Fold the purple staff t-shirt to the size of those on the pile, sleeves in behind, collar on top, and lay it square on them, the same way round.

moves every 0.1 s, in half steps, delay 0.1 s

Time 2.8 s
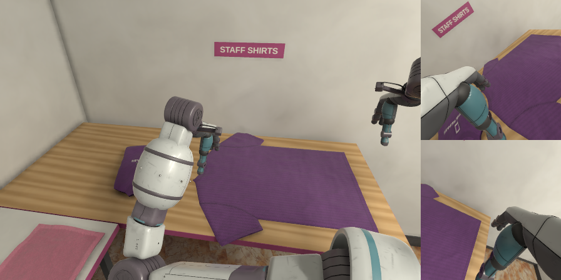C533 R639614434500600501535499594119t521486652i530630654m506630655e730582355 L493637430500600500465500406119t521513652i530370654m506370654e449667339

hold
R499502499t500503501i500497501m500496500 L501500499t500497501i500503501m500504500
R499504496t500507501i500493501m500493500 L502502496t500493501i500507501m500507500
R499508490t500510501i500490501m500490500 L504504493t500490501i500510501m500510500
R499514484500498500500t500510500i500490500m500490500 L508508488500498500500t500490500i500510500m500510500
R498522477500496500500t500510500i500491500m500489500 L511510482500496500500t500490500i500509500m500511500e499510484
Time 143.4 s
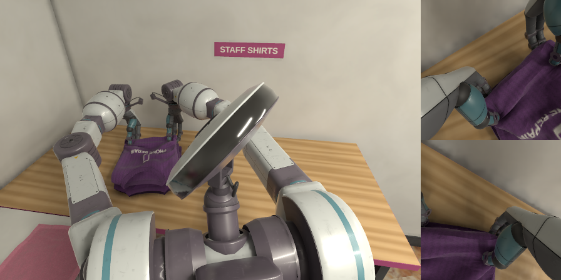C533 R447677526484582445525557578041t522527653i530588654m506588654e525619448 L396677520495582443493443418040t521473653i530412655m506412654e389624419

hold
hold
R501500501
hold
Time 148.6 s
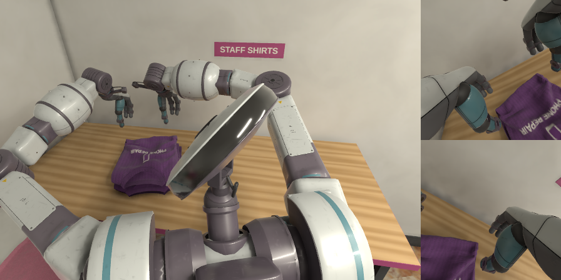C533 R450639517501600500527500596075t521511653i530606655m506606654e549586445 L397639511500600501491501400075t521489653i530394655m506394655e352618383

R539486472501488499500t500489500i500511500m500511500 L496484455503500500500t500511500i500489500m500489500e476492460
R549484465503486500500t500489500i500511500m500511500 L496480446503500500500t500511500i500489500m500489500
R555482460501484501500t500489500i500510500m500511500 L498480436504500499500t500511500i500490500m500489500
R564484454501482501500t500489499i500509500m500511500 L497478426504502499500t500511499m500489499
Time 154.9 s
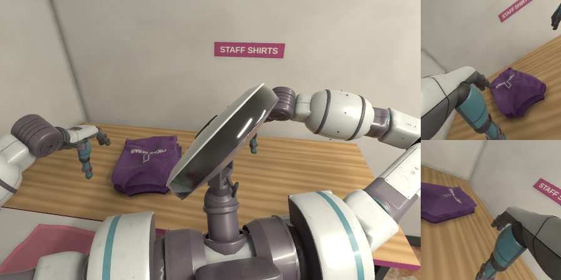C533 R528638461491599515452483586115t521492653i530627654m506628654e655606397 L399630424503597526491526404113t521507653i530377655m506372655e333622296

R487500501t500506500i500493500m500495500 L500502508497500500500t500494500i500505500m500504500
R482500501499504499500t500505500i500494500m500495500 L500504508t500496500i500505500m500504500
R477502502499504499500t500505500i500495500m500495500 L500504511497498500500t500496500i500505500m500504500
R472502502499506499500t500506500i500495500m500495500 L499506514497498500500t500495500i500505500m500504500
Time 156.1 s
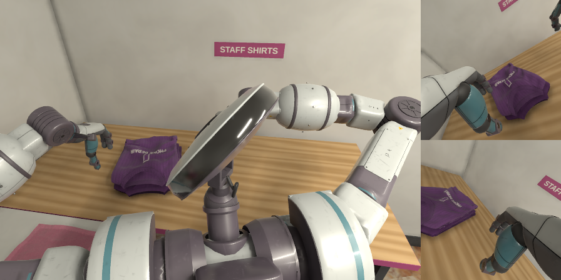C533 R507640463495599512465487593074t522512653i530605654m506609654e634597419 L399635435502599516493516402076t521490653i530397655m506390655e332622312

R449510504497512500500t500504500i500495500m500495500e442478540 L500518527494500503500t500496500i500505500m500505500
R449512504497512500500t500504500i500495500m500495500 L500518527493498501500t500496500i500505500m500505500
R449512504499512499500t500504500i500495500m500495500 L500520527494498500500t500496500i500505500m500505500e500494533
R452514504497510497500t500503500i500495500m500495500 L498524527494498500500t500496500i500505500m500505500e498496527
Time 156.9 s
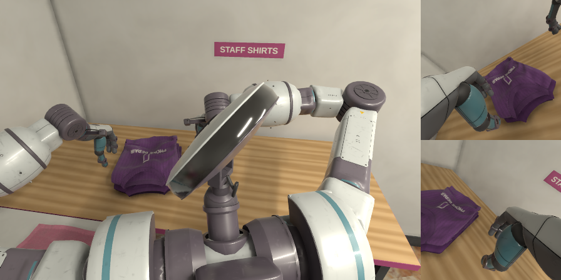C533 R488645465498600509479491597055t522520653i530593655m506597654e613592432 L399643445501600508495508400056t521481653i530408655m506402655e332622324

R453514503499512499500t500504500i500495500m500495500 L498526524493498501500t500496500i500505500m500505500
R453514503499512499500t500504500i500495500m500495500 L498526524493498501500t500496500i500505500m500505500
R452516504497510500500t500504500i500495500m500495500 L499526525494500500500t500496500i500505500m500505500
R453520505497510500500t500504500i500495500m500495500 L499526525494500500500t500496500i500505500m500505500
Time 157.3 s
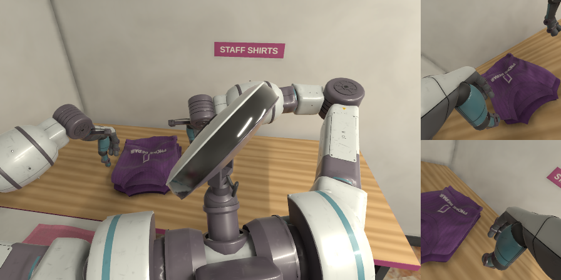C533 R478647466499600507487493599044t522525653i530587655m506590654e600591438 L399649450500600503496503400044t521476653i530415655m506408655e332622330

R450522505497510500500t500504500i500495500m500495500e436498519 L499528525496498501500t500495500i500505500m500505500
R447522505499510499500t500504500i500495500m500495500 L499530525t500495500i500505500m500505500
R446524507499510499500t500504500i500495500m500495500 L498532524t500495500i500505500m500505500
R447528505497510500500t500504500i500495500m500495500 L496534525500500500500t500495500i500505500m500506500e501504513
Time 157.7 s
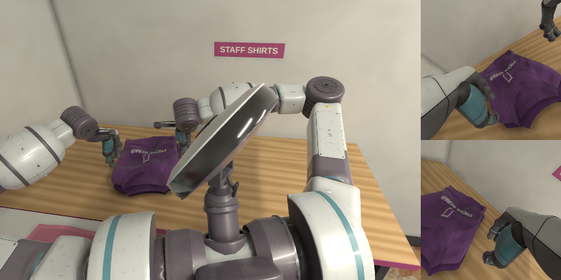C533 R467653467500600504495496600031t522530653i530580655m506583654e583591444 L399655456500600500497500400031t521470653i530422655m506415655e333624337

R450532505497510500500t500504500i500495500m500495500 L496536525t500495500i500505500m500506500e502502514
R453534505499510501500t500505500i500495500m500495500 L498538527t500495500i500505500m500506500e502504514
R455536504499510501500t499505500i500495500m500495500 L498540524t500495500i500505500m500506500
R460538504499508501500t499505500i500495500m500495500 L496542520t500495500i500505500m500506500
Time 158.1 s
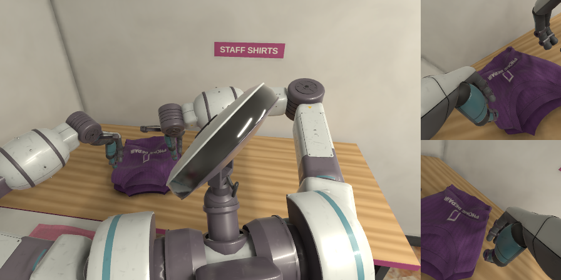C533 R457659468500600502502498600019t522535653i530574655m506577654e571594447 L398663461500600500497500400018t522464653i530428655m506423655e334625340

R466540504497508500500t500505500i500495500m500495500 L498540515t500495500i500506500m500506500
R476538503497508500500t500505500i500495500m500495500 L500538511t500495500i500506500m500506500
R483536502497508500500t500505500i500494500m500495500 L501534507t500495500m500506500
R490534501500508500500t500505500m500495500 L500530503t500494500m500506500
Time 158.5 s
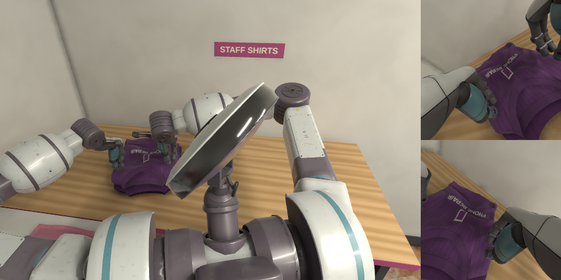C533 R451667469500600500508500600007t521541653i530567655m506570654e563598449 L397671464500600500497500400005t522458653i530435655m506431655e334627341

R493532501t500505500m500495500 L500526500t500494500m500505500
R499530501500502500500t500505500m500495500 L500524500t499494499i500504499m500506499
R500530503t500505500 L500520500t499494499m500506499
R501528501t500505500i500499500 L501516501t500495500
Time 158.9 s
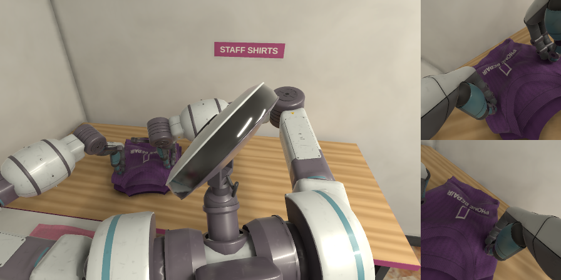C533 R450674469500600500510500599000t522547653i530565655m506565655e561602449 L397676464500600500497500400000t521452653i530437655m506438654e334629341

R501524501t500505500i500496499m500496500 L500514500t500495500
R500514500t500506500 L500510500t500494499
R500508500t500507499 L500506500t501491497i500505498m500502499
R500504500t501515495i500490497m500496498 Lt502479492i499513495m500506497
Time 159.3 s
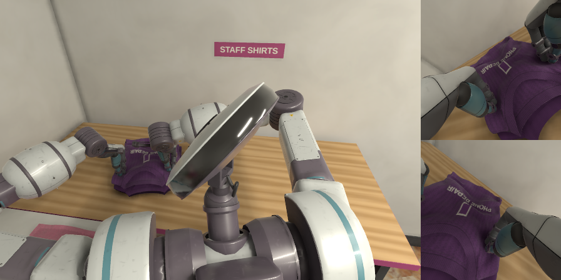C533 R450677470500600500510500599000t521550654i530565655m506561655e561604450 L398678464500600500497500400000t521451654i530436655m506439654e334629341

Rt503527489i499481493m501492496 Lt504468486i499521491m501510495
Rt504535483i498474488m501489493 Lt505466484i498523489m501510494
hold
Li500523489
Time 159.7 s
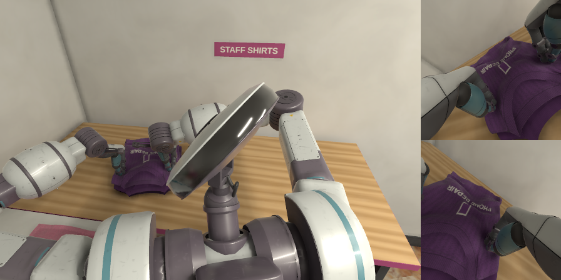C533 R450677470500600500510500599000t520553653i531563655m506559653e561604450 L398678464500600500497500400000t521448653i531438655m506442653e334629341

Rt505533484
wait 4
R500502500 L500502500
R500504500 L500504500
R500506500 L500506500
R500506500
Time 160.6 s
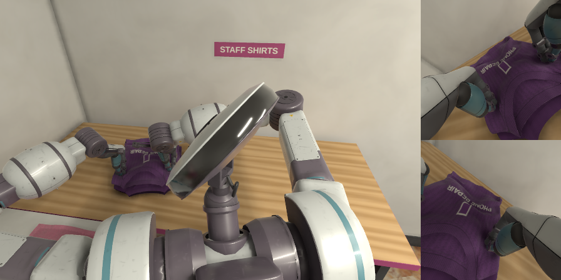C533 R450678470500600500510500599000t520554653i530563655m506559653e561604450 L398678464500600500497500400000t520447653i530438655m505442653e334629341

R501504499 L501504499
R502504496 L502502496
R503502494 L503502494
R504502493 L504502493
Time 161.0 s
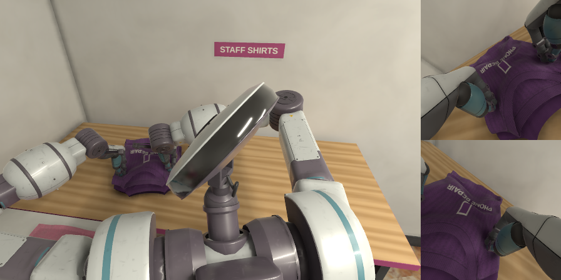C533 R451678469500600500510500599000t520554653i530563655m506559653e561605450 L398679464500600500497500400000t520447653i530437655m505442653e334629341

R504502493 L504502493
R504502493 L503502494
hold
L501502499
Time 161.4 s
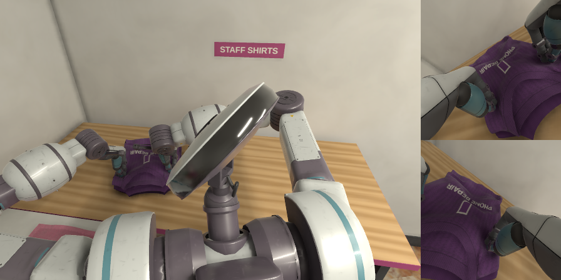C533 R451679468500600500510500599000t520554653i530563655m506559653e562605450 L399679462500600500497500400000t520447653i530437655m505442653e334630340

hold
L500500500
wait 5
R501500499 L503500497
R504502496 L503500494
R506502495 L504502493
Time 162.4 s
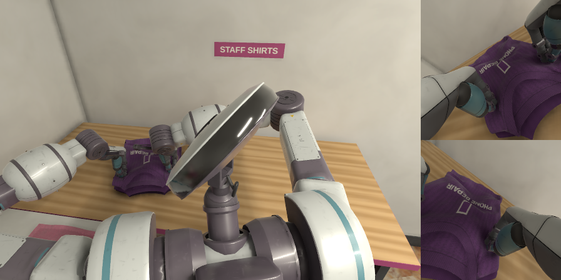C533 R452679467500600500510500599000t520554653i530563655m506559653e562605450 L399679462500600500497500400000t520447653i530437655m505442653e334629340

R504502493 L504502493
R504500493 L504502493
R504502493 L503502494
R503502494 L503502494
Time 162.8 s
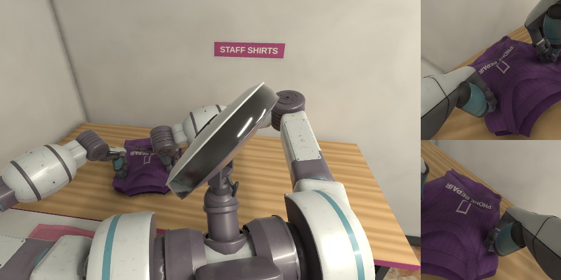C533 R453679466500600500510500599000t520554653i530563655m506559653e563605450 L400679460500600500497500400000t520447653i530437655m505442653e334630339

R503502494 L504500493
R503500494 L504500493
R504500493 L504502496
L503502497
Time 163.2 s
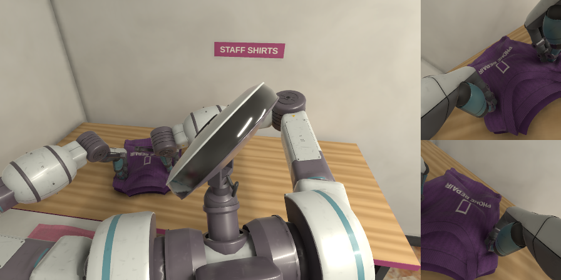C533 R453679465500600500510500599000t520554653i530563655m506559653e563605450 L401679459500600500497500400000t520447653i530437655m505442653e334630338

R501502499
hold
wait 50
R500488500t504527488i498481492m500496498 L500488500t504474489i499517493m501503498
R500476500t501494501i500512502m499523505 L500476500t501506502i500487503m499478506
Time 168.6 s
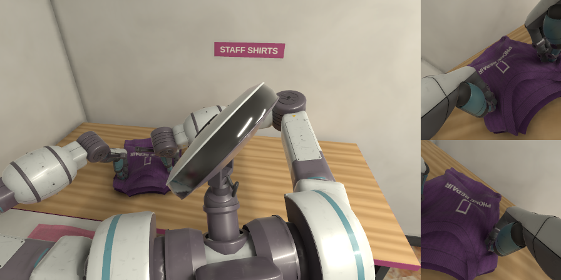C533 R454679465500600500510500599000t520554653i531563655m506559653e564604450 L401680459500600500497500400000t520447653i531438655m505442653e334630338

R500460500t499453503i502547503m498551505 L500460500t500544504i499452504m499443505e500484503
R500450500t498440501i500558500m498563501e504468493 L500452500t499556502i498440500m499434500e500482503
R504436502t501447498i498548496m501544497e509458492 L500448500t501556496i498457497m502454496e499484501
R507430502t502470495i497525495m502523496 L500452500t501532495i498474494m502479496
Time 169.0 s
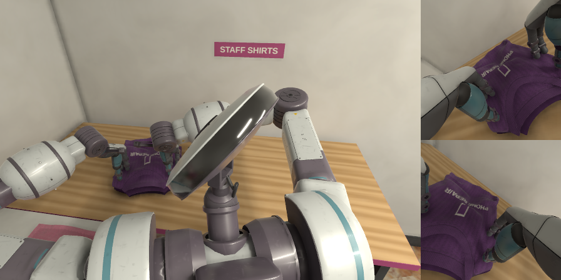C533 R454671465500600500510500599088t519506656i533613658m504616658e565598448 L401671459500600500497500400085t521491656i532389658m504382657e334626339

R513438502 L500458497
R515446502500496500500i499504499 L500458497
R521458502503492500500 L500460497
R523464501504488502500 L500462494501500499500i500497499
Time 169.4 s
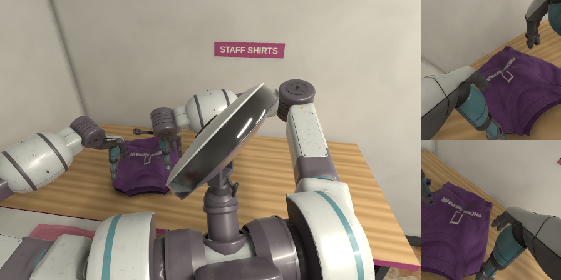C533 R456658465500600500509500600119t522486652i530630654m506630655e570593447 L401662459500600500497500400119t522514652i530373654m506370655e334625339

R527470500504486502500 L500464492504502499500
R530470500504484502500 L499466490507502499500
R535472500504484502500 L499466487507502499500
R538474500503484500500 L501466483506502500500
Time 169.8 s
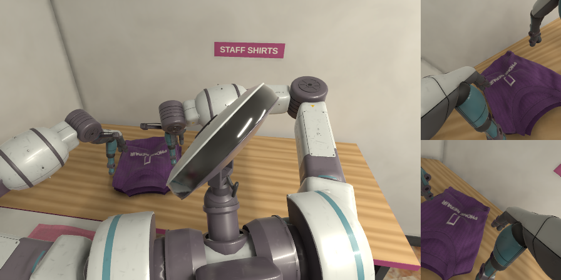C533 R462652465499600504498496600119t521486652i530629654m506630655e580591444 L401655457501600504496504400119t522514652i530371654m506370655e333624336

R544474500503484500500 L501466480507502502500
R548474499504484502500 L499468479507502502500
R552476498504486502500 L498468477507502499500
R555478498504486502500e575498474 L500470473507502499500
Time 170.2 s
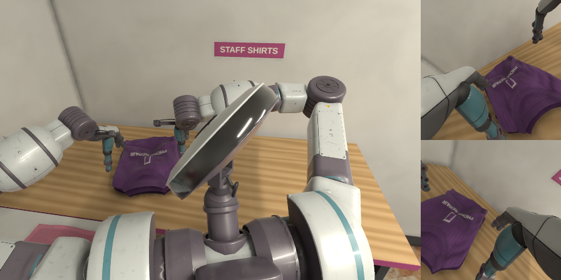C533 R471647465498600507487493599119t522486652i530629654m506630655e593590440 L401648453500600509494509401119t522514652i530371654m506370655e333623331

R558480498503484500500e579498470 L498470472507500499500
R564480498503484500500 L500470467506500500500
R568482497503486503500 L498470466506502500500
R571484497503486503500 L498474463506502500500
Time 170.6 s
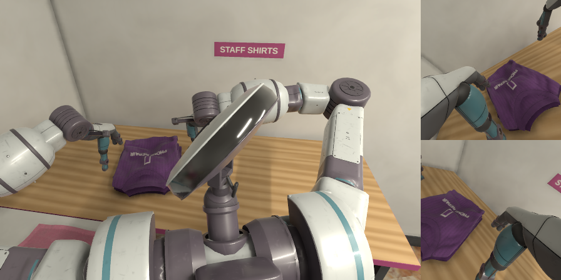C533 R483642464497600509476490597119t522486652i530629654m506630655e610591433 L400642447501599514494514401119t522514652i530371654m506370655e332622323

R577486497504484502500 L497474462507502499500
R579486497503484500500e595516444 L497474459507502499500
R584488496503484500500 L497476456506502497500
R584488496504486502500 L499476455504502499500
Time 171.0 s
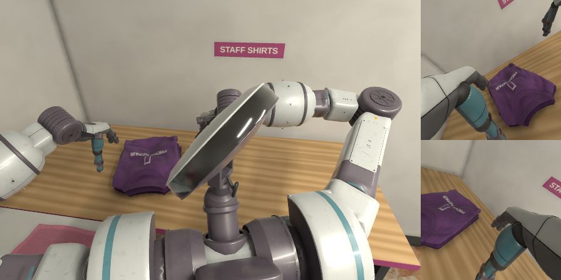C533 R497640463495599511467488594119t522486652i530629654m506630655e624595426 L400637440501598518492519402119t522514652i530371654m506370655e332622316

R584494496504486502500 L499478457506502500500
R579496497503488500500 L499482460506502500500
R569496498501490501500e569526436 L497486465
R560498496501490501500e556518440 L497488467503500500500
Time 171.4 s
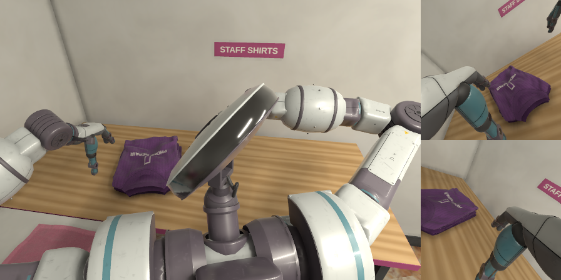C533 R516638462493599514457484589119t522486652i530629654m506630655e646602408 L399632431502597523491523403119t522514652i530371654m506370655e332622303

R552498498500492500500 L497492473503500500500
R545500499501494499500 L498494477
R533500500500496500500 L501496483501502499500
R523502501500496500500 L500496489
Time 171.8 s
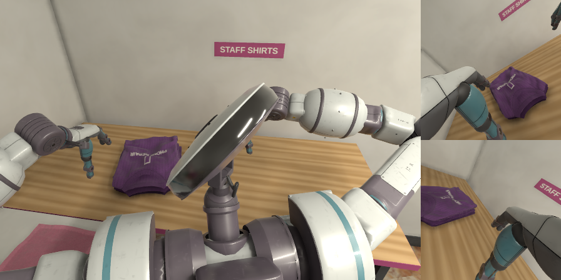C533 R526638461492599515453483586119t522486652i530629654m506630655e654606399 L399630425502597525491525404119t522514652i530371654m506370655e333622297

R513500502 L499498493
R506500500
hold
hold
